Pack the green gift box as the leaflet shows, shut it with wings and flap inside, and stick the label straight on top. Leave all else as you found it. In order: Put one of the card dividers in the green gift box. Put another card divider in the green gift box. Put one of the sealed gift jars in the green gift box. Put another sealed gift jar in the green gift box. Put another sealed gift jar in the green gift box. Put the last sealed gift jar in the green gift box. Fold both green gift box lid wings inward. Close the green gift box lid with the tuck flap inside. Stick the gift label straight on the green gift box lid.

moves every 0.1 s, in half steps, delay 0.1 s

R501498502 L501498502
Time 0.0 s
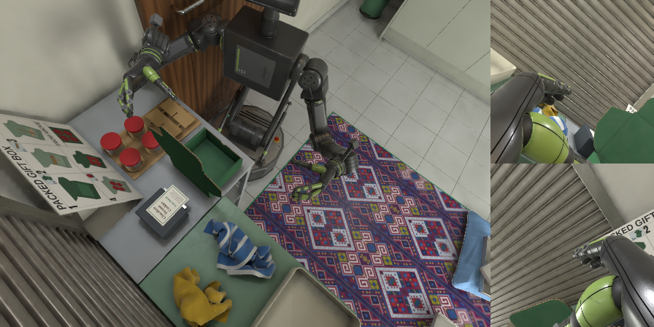C566 R454635349553517417420477445096t515488623i521606624m504606625r487607622l472604602e418695434 L558675316400502509509530595096t515512623i521394624m504394625r487393622l472396602e612739385

R501496502 L501496502
R499488503e500490500 L499488503e500490500
R499478503e501480502 L499478503e500480500
R499470503e501470502 L501468502e498470501
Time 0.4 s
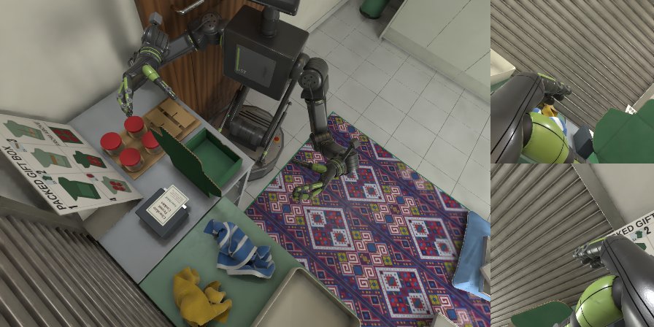C566 R454633349553517417420477445096t515488623i521606624m504606625r487607622l472604602e418694434 L558673316400502509509530595096t515512623i521394624m504394625r487393622l472396602e612738385

R501462502e500464500 L501462502e500462500
R501454502e499456498 L498454501e501458497
R501450502e499454496 L499450503e503456495
R499452503e499454498 L501450502e503456495
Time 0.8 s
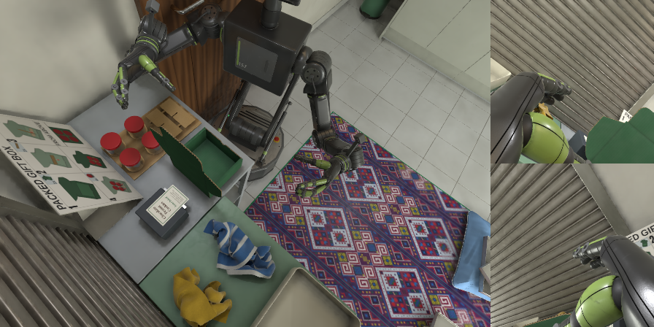C566 R454625348553517417420477445096t515488623i521606624m504606625r487607622l472604602e418686434 L558665316400502509509530595096t515512623i521394624m504394625r487393622l472396602e612730385

R499456503e500458500 L501456502e501458497
R499458503e500462500 L501458502e500460500
R501458502e500460500 L499458503e500460500
R501460502e500462500 L499460503e499460503
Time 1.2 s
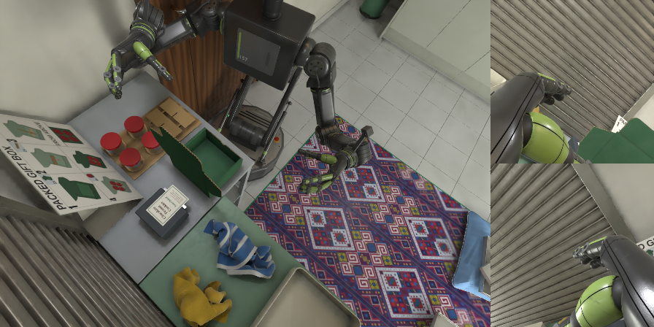C566 R454614348553517417420477445096t515488623i521606624m504606625r487607622l472604602e418674433 L558654316400502509509530595096t515512623i521394624m504394625r487393622l472396602e612718384

R499458504e501462502 L501458502e498460501
R499456504e500458500 L501456502e500458500
R501454502e500456500 L501454502e502458499
R501458502e500458500 L501458504e500460500
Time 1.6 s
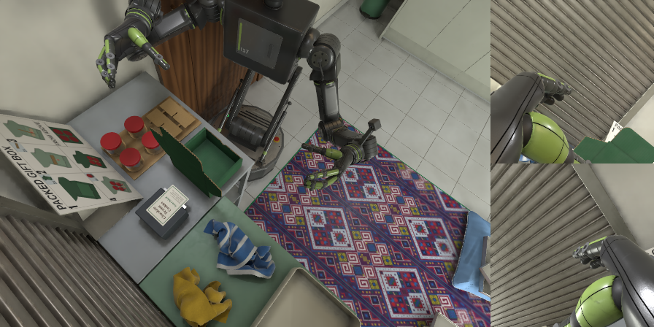C566 R453606348553517417420477445096t515488623i521606624m504606625r487607622l472604602e418667433 L558646316400502509509530595096t515512623i521394624m504394625r487393622l472396602e612711384

R501462504e501464502 L501460504e499464503
R499460504e500462500 L499458503e498460501
R499456504e500458500 L499456503e500458500
R501456502e500458500 L499458503e500460500
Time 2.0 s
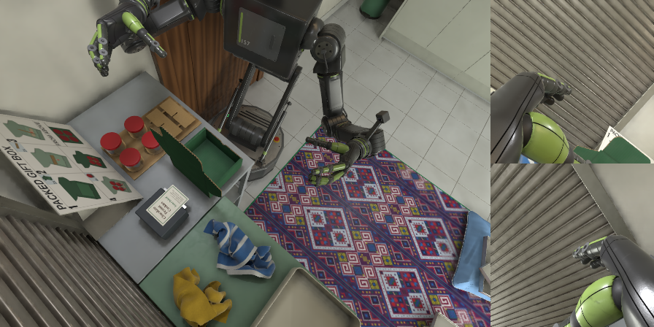C566 R453597348553517417420477445096t515488623i521606624m504606625r487607622l472604602e418658433 L558637316400502509509530595096t515512623i521394624m504394625r487393622l472396602e612702384

R501458502e500460500 L501458504e500460500
R501458504e500460500 L501456504e500460500
R499456504e500460500 L501456502e500458500
R499456504e500458500 L499456503e500458500
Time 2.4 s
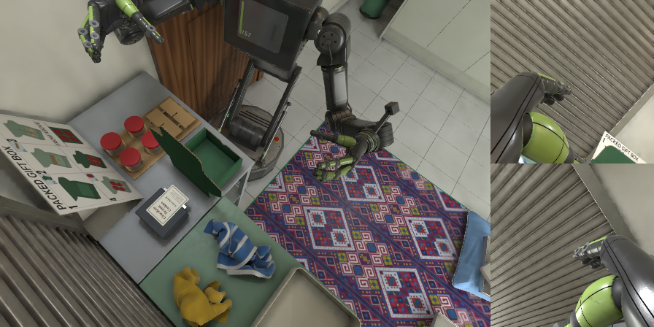C566 R454588348553517417420477445096t515488623i521606624m504606625r487607622l472604602e418649433 L558628316400502509509530595096t515512623i521394624m504394625r487393622l472396602e612693384

R501458502e500460500 L499458503e498460501
R501460502e500462500 L501460502e498460501
R499464504e501466502 L501464504e497462505
R499472504e500472506 L499472504e496468508
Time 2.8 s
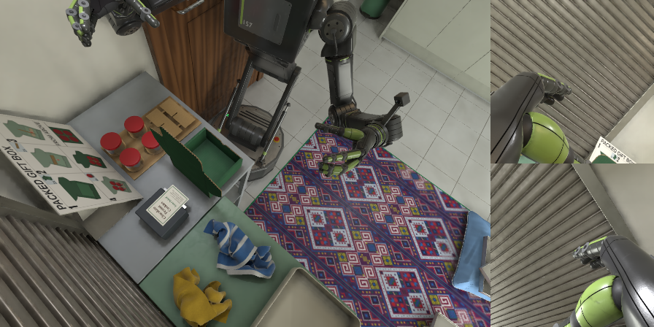C566 R454579348553517417420477445096t515488623i521606624m504606625r487607622l472604602e418640433 L558619316400502509509530595096t515512623i521394624m504394625r487393622l472396602e612684385

R499482504e499482504 L499480503e497478505
R501490502
hold
hold
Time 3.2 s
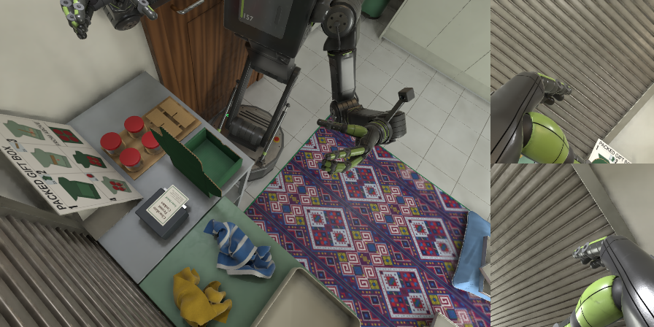C566 R454576348553517417420477445096t515488623i521606624m504606625r487607622l472604602e418636434 L558616316400502509509530595096t515512623i521394624m504394625r487393622l472396602e612679386

R499496504
hold
hold
B500504497
B500513493
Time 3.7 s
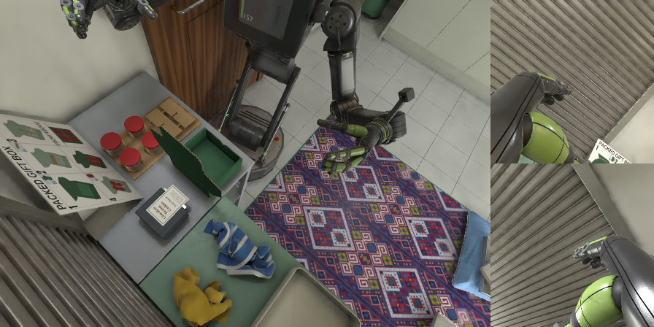C566 R453576348553517417420477445096t515488623i521606624m504606625r487607622l472604602e418636434 L558616316400502509509530595096t515512623i521394624m504394625r487393622l472396602e612679386

B500523487
B500532481
B500539477
B500546473
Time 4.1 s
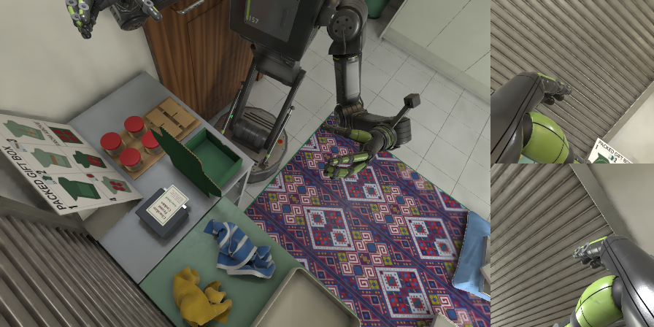C566 R457576348550516415418477448096t515488623i521606624m504606625r487607622l472604602e425636434 L560616312401502513513530595096t515512623i521394624m504394625r487393622l472396602e617679379

B501552469
B501556467
B501559466
B501560465
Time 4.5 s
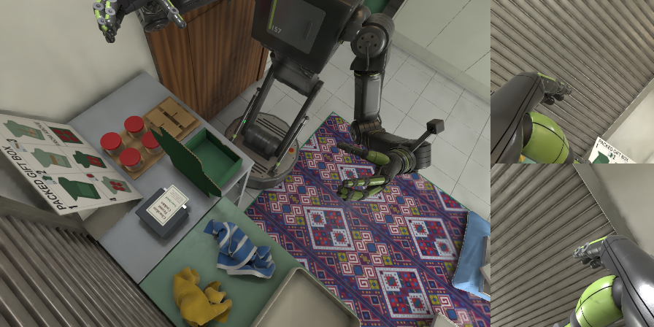C566 R469576345540517410413477457096t515488623i521606624m504606625r487607622l472604602e449636434 L567616298403502523523530593096t515512623i521394624m504394625r487393622l472396602e632679355

R505502488 B501561467
B502558466
B501553469
B500546473
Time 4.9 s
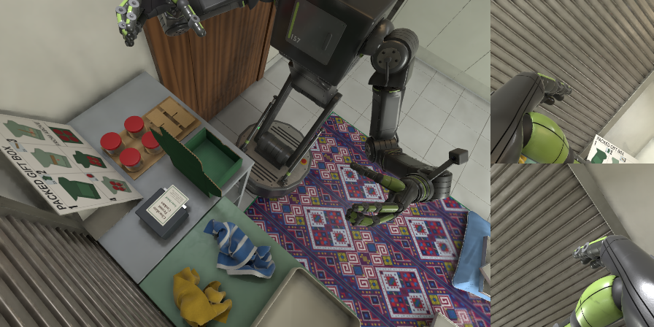C566 R477576341532516407409478465096t515488623i521606624m504606625r487607622l472604602e465635427 L571615285405502532531530590096t515512623i521394624m504394625r487393622l472396602e642679339

B500539476
L490496516 B500530481
B500521486
B500512492
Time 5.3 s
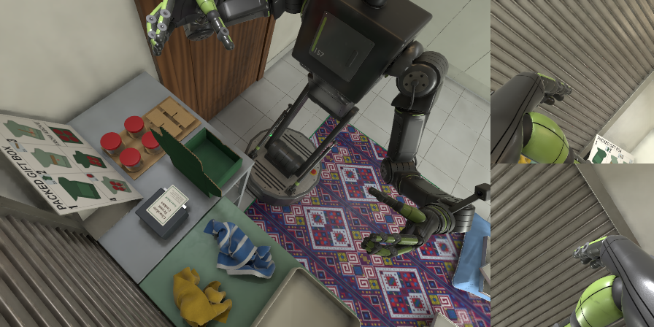C566 R487575337525516404407477472096t515488623i521606624m504606625r487607622l472604602e480635425 L577615274408502539538530588096t515512623i521394624m504394625r487393622l472396602e650679323

hold
hold
hold
hold
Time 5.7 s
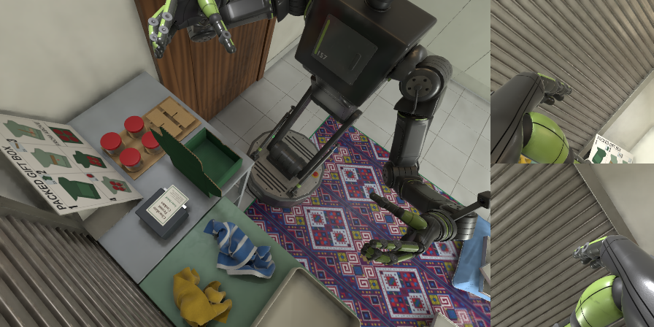C566 R488575336523516404406477473096t515488623i521606624m504606625r487607622l472604602e482635424 L577615272409502540539530587096t515512623i521394624m504394625r487393622l472396602e651679320

hold
hold
hold
hold
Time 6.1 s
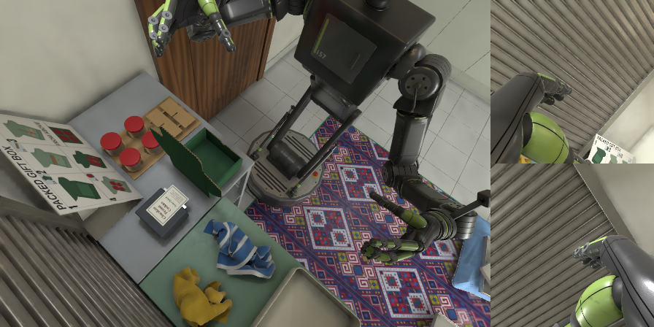C566 R488575336523516404406477473096t515488623i521606624m504606625r487607622l472604602e482635424 L577615272409502540539530587096t515512623i521394624m504394625r487393622l472396602e651679320

hold
R506500500 L504502501
Rr500497501
Ri501500500m501500500r500476499l501488505
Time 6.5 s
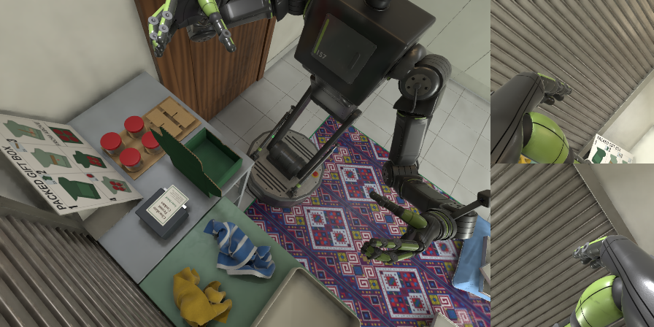C566 R488575336523516404406477473096t515488623i521606624m504606625r487607622l472604602e482635424 L577615272409502540539530587096t515512623i521394624m504394625r487393622l472396602e651679320

Ri502500500m502500500r501442481l504457504
Rr502439455l507437481
Ri502500500r503461449l506449456
Rl503477456
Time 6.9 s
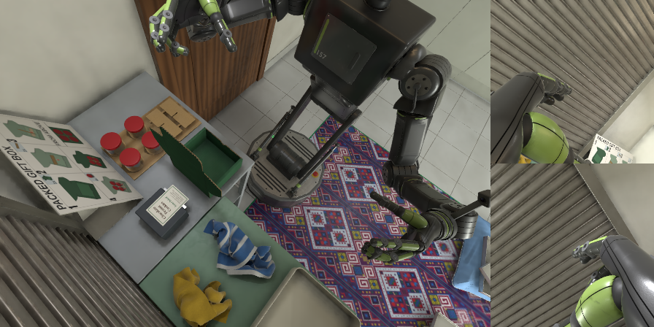C566 R488575336523516404406477473096t515488623i523605624m506606625r488551604l476562606e482634424 L577615272409502540539530587096t515512623i521394624m504394625r487393622l472396602e651679320

hold
Rl500500494
Rr500500496l500501497
Rl501500498 Lr500504501
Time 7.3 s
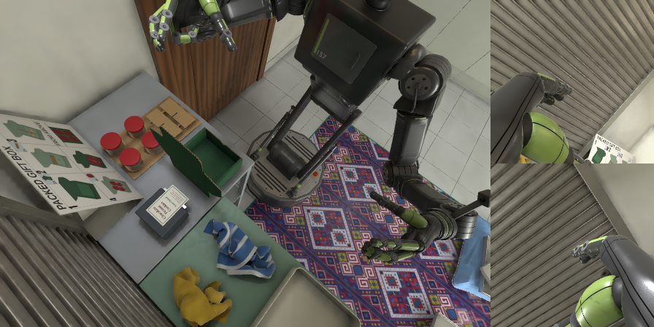C566 R488575336523516404406477473096t515488623i524605624m506606625r490540569l479538562e482634424 L577615272409502540539530587096t515512623i521394624m504394625r487393622l472396602e651679320

Rr500500498l500501498 Li501500500m501500500r500524499l501512505
Li502500500m502500500r501558481l504543504
Lr502560455l507563481
Li502500500r503539449l506551456
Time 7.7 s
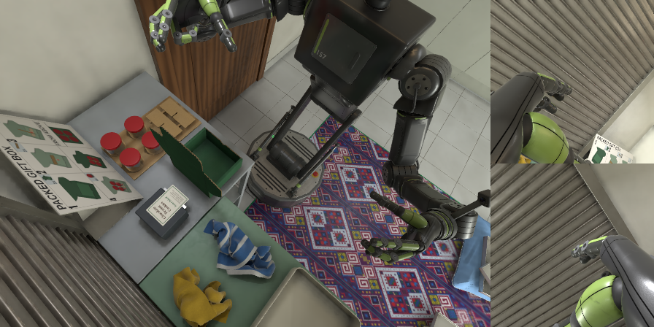C566 R488575336523516404406477473096t515488623i524605624m506606625r490540566l479539560e482634424 L577615272409502540539530587096t515512623i522395624m505394625r487421620l473411608e651679320

Ll503523456
Lr501501488
Ll500500494
Lr500500496l500499497
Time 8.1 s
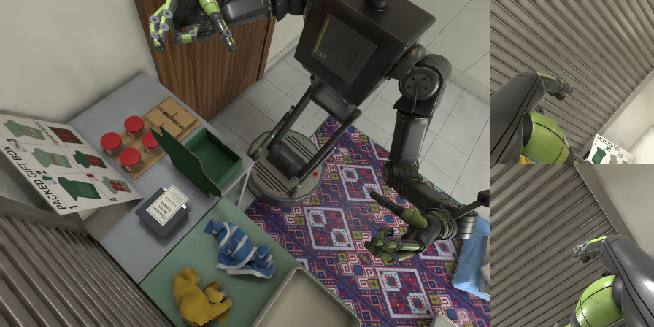C566 R488575336523516404406477473096t515488623i524605624m506606625r490540566l478539560e482634424 L577615272409502540539530587096t515512623i524395624m506394625r490460570l479462563e651679320

R506502498
R507506496499496496500
R513510494500492492500e497512539
R517512495500488487500e496510541
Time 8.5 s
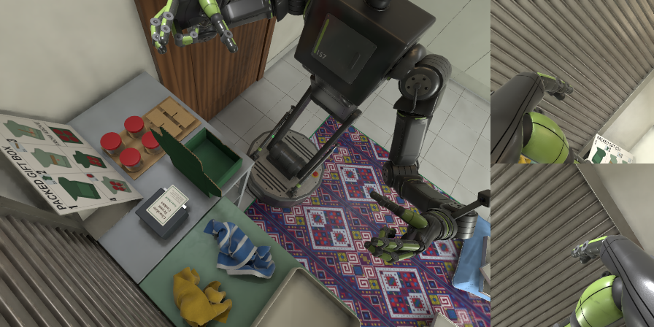C566 R489576336526515405406479471096t515488623i524605624m506606625r490540566l478539560e482635424 L577615272409502540539530587096t515512623i524395624m506394625r490460566l478461560e651679320

R519516494499486484500e497514545
R521520493499482477500e498516547
R527522494500480473500e497516551
R530524497499478469500e500518552
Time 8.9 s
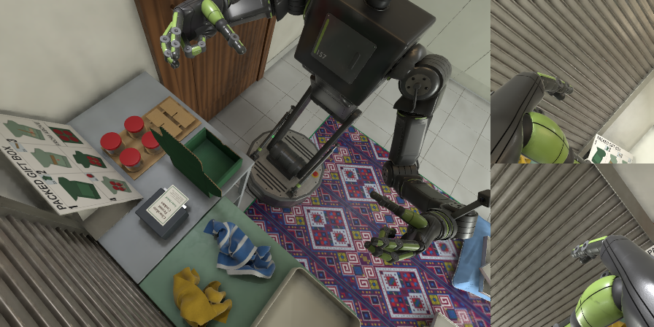C566 R493579335539510408408493460096t515488623i524605624m506606625r490540566l478539560e482636427 L577615272409502540539530587096t515512623i524395624m506394625r490460566l478461560e651679320

R531524499499474463500e501518556
R532524501499472456500e501520558
R533522504499472450500e502518560
R531520507501472443500e501514565
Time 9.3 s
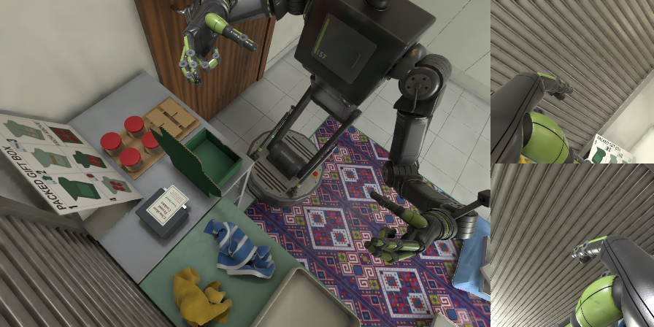C566 R500584335557494418420519443096t515488623i524605624m506606625r490540566l478539560e482639432 L577615272409502540539530587096t515512623i524395624m506394625r490460566l478461560e651679320

R528516510502472439500e503512564
R523512514502472432500e506514565
R517508516502474426500e507514569
R507504517503476422500e509512569
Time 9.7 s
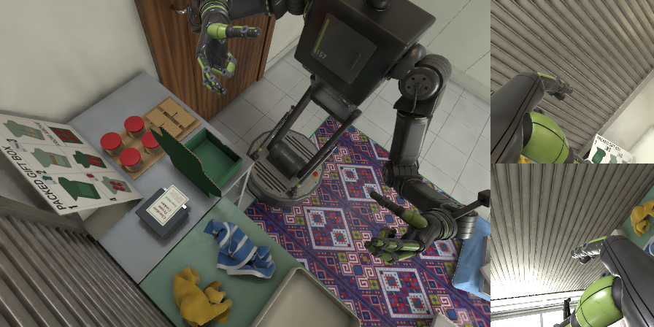C566 R505585339562464430452553430096t515488623i524605624m506606625r490540566l478539560e482641440 L577615272409502540539530587096t515512623i524395624m506394625r490460566l478461560e651679320

R497502518503478415500e511512568
R485502519506480410500e514514565
R474502517507482408500e514510565
R462502514506484404500e515508560
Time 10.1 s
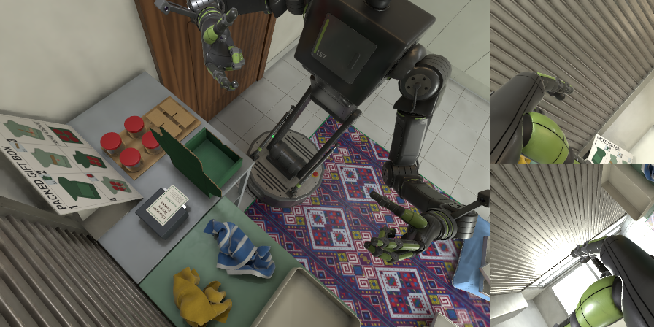C566 R501585344536432437507570429096t515488623i524605624m506606625r490540566l478539560e483641450 L577615272409502540539530587096t515512623i524395624m506394625r490460566l478461560e651679320

R449510512507488400500e518510557
R438518511508492397500e520512557
R430528511510494396500e520512552
R426542510509498395500e522514550
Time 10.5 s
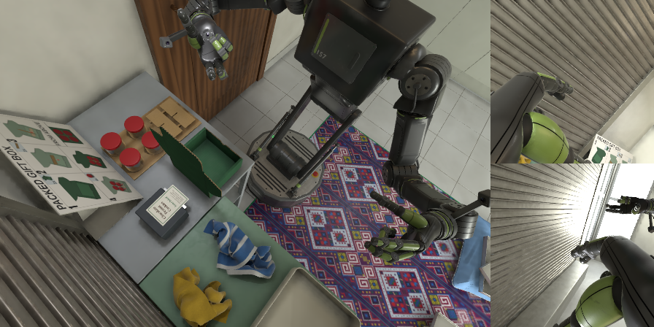C566 R485588348483427433560546435096t515488623i524605624m506606625r490540566l478539560e485639460 L577615272409502540539530587096t515512623i524395624m506394625r490460566l478461560e651679320

R422552512507502395500e524512549
R421566514509506393500
R424580517509510395500
R433590521508512399500
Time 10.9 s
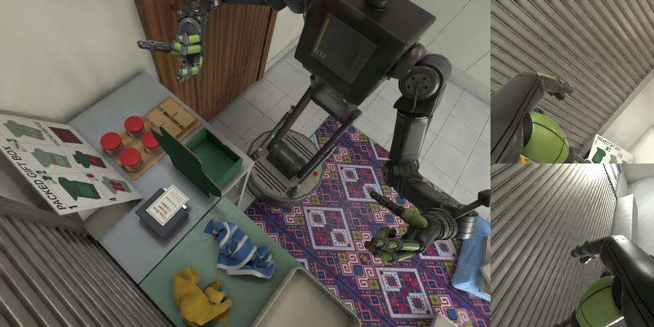C566 R462606352432475431573486433096t515488623i524605624m506606625r490540566l478539560e488637471 L577615272409502540539530587096t515512623i524395624m506394625r490460566l478461560e651679320

R439598527507516401500
R448604535508520405500
R458610540511524409500e521486546
R469612547513528414500
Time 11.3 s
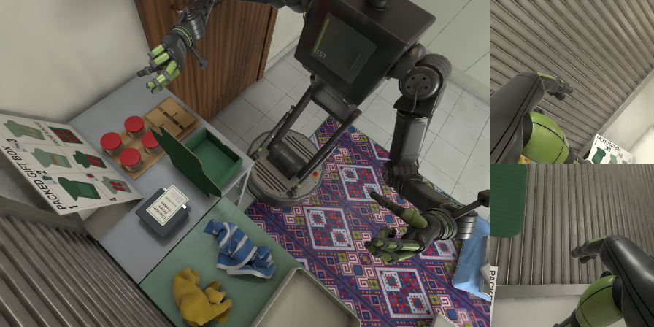C566 R451629360424527441542451423096t515488623i524605624m506606625r490540566l478539560e490635477 L577615272409502540539530587096t515512623i524395624m506394625r490460566l478461560e651679320

R479610555513532421500
R487606560515534426500
R499600563517532432500
R509592564516532438500
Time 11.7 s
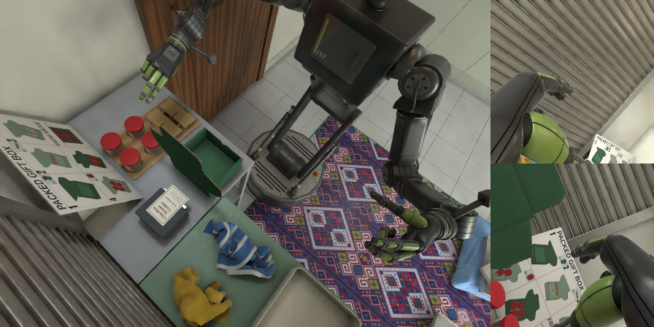C566 R447655374443574463491450414096t515488623i524605624m506606625r490540566l478539560e493633483 L577615272409502540539530587096t515512623i524395624m506394625r490460566l478461560e651679320

R518582564518532444500
R523570560518528450500
R525562555516526455500
R526552551513524462500
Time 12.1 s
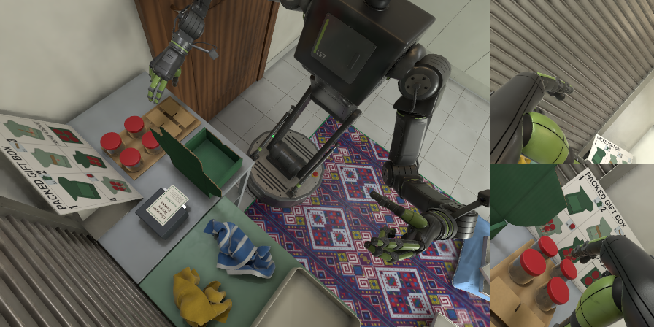C566 R451673389473595484454472415096t515488623i524605624m506606625r490540566l478539560e495626488 L577615272409502540539530587096t515512623i524395624m506394625r490460566l478461560e651679320

R526542542513520469500
R525532534513518473500
R521524527511514480500
R516518518507508487500
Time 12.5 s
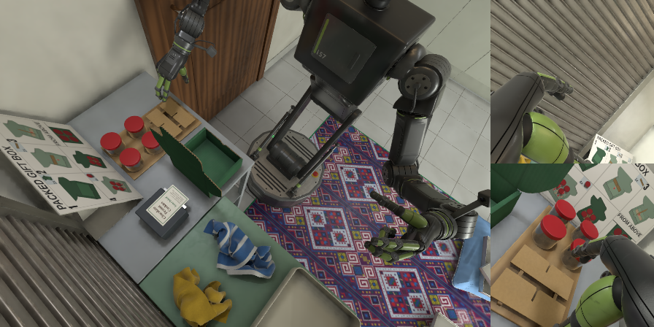C566 R457682400495600496436494423096t515488623i524605624m506606625r490540566l478539560e497622490 L577615272409502540539530587096t515512623i524395624m506394625r490460566l478461560e651679320

R511510509504504492500
R509504501
R506502498
hold
hold
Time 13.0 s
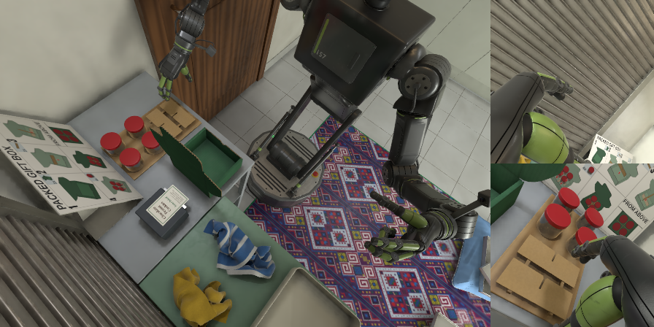C566 R458683402498600498435497424096t515488623i524605624m506606625r490540566l478539560e497621491 L577615272409502540539530587096t515512623i524395624m506394625r490460566l478461560e651679320

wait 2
R507502496
R508504493
hold
R507502496
hold
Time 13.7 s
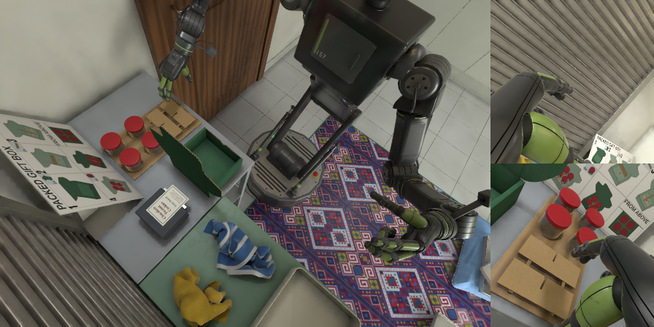C566 R459683401498600498435497424096t515488623i524605624m506606625r490540566l478539560e497621491 L577615272409502540539530587096t515512623i524395624m506394625r490460566l478461560e651679320

hold
R502520493t500510501i500486501m500489500 L490508507496502493500t500490501i500514501m500511500
R496544487t500512501i500485501m500488500 L475514520493504485500t500488501i500515501m500512500
R490566482t500513501i500487500m500488500 L459520531490506476500t500487501i500513500m500512500
R488574481t500512500i500491500m500488500 L447524539487508471500t500488500i500511500m500512500
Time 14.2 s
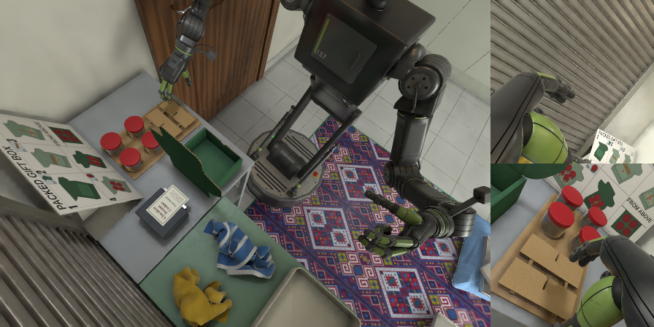C566 R458687400498600498435497424085t515496624i524594626m506598625r490540566l478539560e496625489 L574616274409508542542530586085t515504624i524406626m506402625r490460566l478461560e652679319

R490566482500502500500t500506500i500495500m500490500 L443526541486508469500t500487500i500512500m500512500
R495548485t500505500i500496500m500495500e505536490 L444526542486508469500t500488500i500512500m500512500
R501526491500500500500t500504500 L444526542486508469500t500488500i500512500m500512500
Rt500513500i499494500m500496499r500501498l501500498 L444526542486508469500t500489500i500510500m500512500
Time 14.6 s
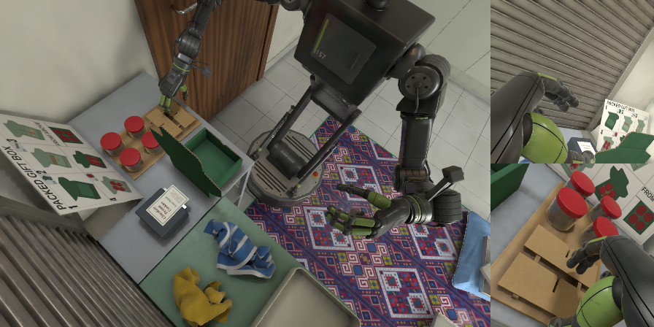C566 R455701396499600498434497425065t515506624i524586625m506586625r490540566l478539560e496637485 L561622284417533545554527580056t515489624i524420625m506417625r490460566l478461560e654673313

Rt500504500i500498500m500497500r500501499l501500499 L445526544484508469500t500490500i500505500m500511500e456462447
Rt500499500i500501500m500499500 L446526542484506469500t500496500i500504500m500505500e440462447
Rr500500501l500500501 L444526542486506467500t500497500m500503500e427460447
L442524543486508467500t500499500
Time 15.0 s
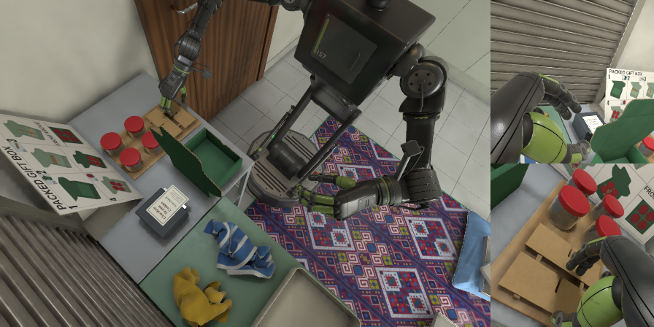C566 R455702396498600498434497425056t515512624i524583625m506584625r490540565l479539559e496638484 L548628294431556545565521573034t515478624i524429626m506430625r490460566l478461560e649665303

L443524545484508469500t501491498i499505499m500506498r500499498l501500498
L443526545484508469500t500497499i500502499m500502499r500499500l501500499
L443526545486508469500t499500500i500499500m501499500
L443526545486508469500t499503501r500500501l500500501
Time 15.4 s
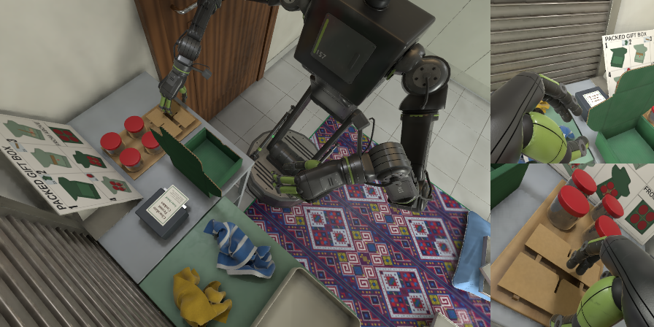C566 R454702396498600498434497425061t515509624i524585625m506585625r490540566l479539560e496638484 L533635305453578540574511566024t516473623i523434625m506433624r490460565l479461559e629655294

L441526546486508469500
L441526546486508469500
L441526546486508469500
L441526546487508471500
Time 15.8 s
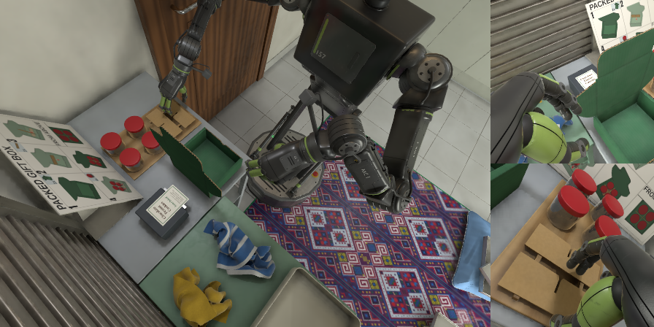C566 R454702396498600498434497425061t515509624i524585625m506585625r490540566l479539560e496637484 L521641314473590535579500561030t515476624i524431625m507431625r490460566l479461560e613649293

L440528548485508471500
L440528548484508469500e384440544
L441528547486508469500e391422546
L440532544487508471500e399416552
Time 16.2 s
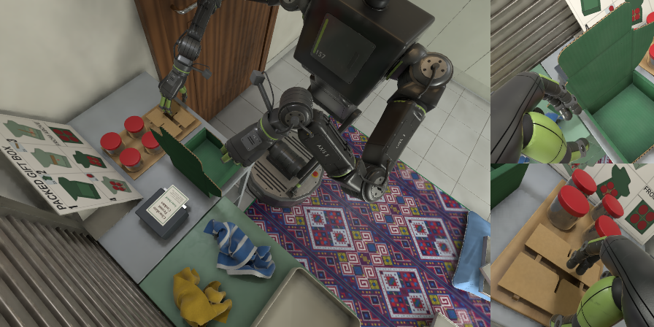C566 R454702396498600498434497425061t515509624i524585625m506585625r490540566l479539560e496637484 L508647324498597525581487557030t515476624i524431625m507430625r490460566l479461560e592639298

L444546534488508474500e413428556
L452562521490506480500e423458564
L468562506495502489500e448490554
L484552495
